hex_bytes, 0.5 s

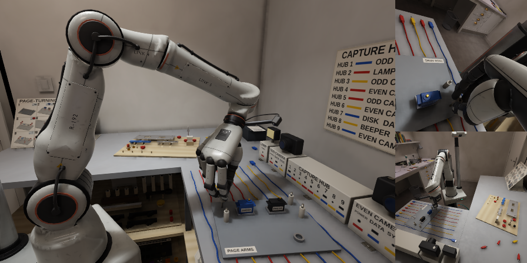R 74 318 486, -1 100 1, -63 0 -78, 1, tips 22 55 176, 34 77 177, 8 77 177, -14 61 80, -31 59 72. Base. Camera 380, 0 27 96, 100 0 0

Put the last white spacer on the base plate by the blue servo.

8047F58F581080B802FFF800800800800800800800800800800800800800800800800800800
